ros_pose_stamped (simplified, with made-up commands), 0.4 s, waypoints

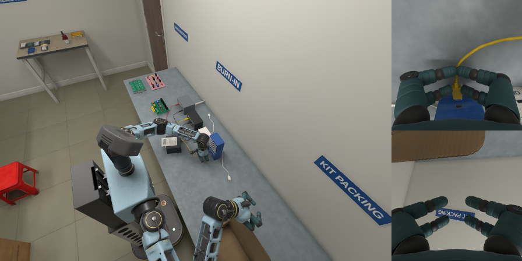R 464 -388 393, 77 -28 -58, 24 96 -14, 25, tips 19 -20 109, 19 20 109, -19 20 109, -19 -20 109. L 507 106 29, 2 1 -100, 13 99 1, 0, tips 19 5 108, 19 -7 108, -19 -14 108, -19 14 108. Base. Camera 148 -437 1146, 30 55 -78, 89 -46 2
right_pose: {position: {x: 0.4643, y: -0.3881, z: 0.3926}, orientation: {x: 0.076, y: 0.885, z: -0.117, w: 0.445}}
right_gripper: {position: 0.0247}
right_thumb: {thumb_x: 0.0186, thumb_y: -0.0205, thumb_z: 0.1088}
right_index: {index_x: 0.0186, index_y: 0.0204, index_z: 0.1091}
right_middle: {middle_x: -0.0186, middle_y: 0.0204, middle_z: 0.1091}
right_ring: {ring_x: -0.0186, ring_y: -0.0204, ring_z: 0.1091}
left_pose: {position: {x: 0.5066, y: 0.1061, z: 0.0289}, orientation: {x: 0.065, y: 0.998, z: 0.004, w: 0.010}}
left_gripper: {position: 0.0000}
left_thumb: {thumb_x: 0.0186, thumb_y: 0.0055, thumb_z: 0.1083}
left_index: {index_x: 0.0186, index_y: -0.0068, index_z: 0.1084}
left_middle: {middle_x: -0.0186, middle_y: -0.0142, middle_z: 0.1076}
left_ring: {ring_x: -0.0186, ring_y: 0.0136, ring_z: 0.1078}
base: {forward: 0.0000, left: 0.0000, turn_left: 0.000}

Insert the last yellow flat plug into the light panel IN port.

right_pose: {position: {x: 0.4642, y: -0.3879, z: 0.3927}, orientation: {x: 0.076, y: 0.884, z: -0.118, w: 0.445}}
right_gripper: {position: 0.0251}
right_thumb: {thumb_x: 0.0186, thumb_y: -0.0202, thumb_z: 0.1080}
right_index: {index_x: 0.0186, index_y: 0.0205, index_z: 0.1087}
right_middle: {middle_x: -0.0186, middle_y: 0.0205, middle_z: 0.1087}
right_ring: {ring_x: -0.0186, ring_y: -0.0205, ring_z: 0.1087}
left_pose: {position: {x: 0.5107, y: 0.1057, z: 0.0270}, orientation: {x: 0.063, y: 0.998, z: 0.003, w: 0.012}}
left_gripper: {position: 0.0003}
left_thumb: {thumb_x: 0.0186, thumb_y: -0.0002, thumb_z: 0.1041}
left_index: {index_x: 0.0186, index_y: 0.0023, index_z: 0.1019}
left_middle: {middle_x: -0.0186, middle_y: -0.0048, middle_z: 0.1021}
left_ring: {ring_x: -0.0186, ring_y: 0.0048, ring_z: 0.1024}
base: {forward: 0.0001, left: 0.0000, turn_left: 0.000}
